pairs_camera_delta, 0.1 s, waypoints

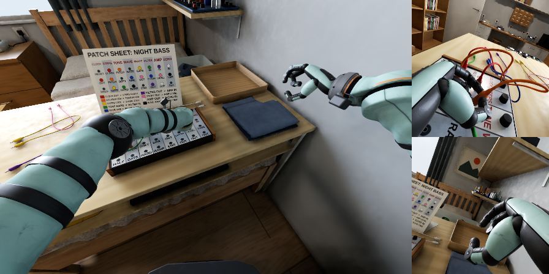R 215 -135 422, -55 17 82, -9 -98 15, 13, tips 14 22 91, 14 57 91, 5 37 62. L -275 -35 621, -74 -11 67, 58 -63 53, 1, tips 13 -29 90, 16 -47 92, 6 -38 52. Base. Head -3 38. Camera 1319, 1 -67 -74

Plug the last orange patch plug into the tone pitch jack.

R: position x=+0 y=+0 z=+0 grip=+1 thumb thumb_x=+0 thumb_y=+0 thumb_z=-1 index index_x=+0 index_y=+0 index_z=+0 middle middle_x=+0 middle_y=+0 middle_z=+0 | L: position x=-2 y=-1 z=+3 rotation rx=+1.5 ry=-0.3 rz=+0.3 grip=-1 thumb thumb_x=+4 thumb_y=-18 thumb_z=-11 index index_x=+4 index_y=+18 index_z=-13 middle middle_x=+0 middle_y=+0 middle_z=+0 | base forward=+0 left=-1 turn_left=-0.1 | head pan=+0.1 tilt=+0.0
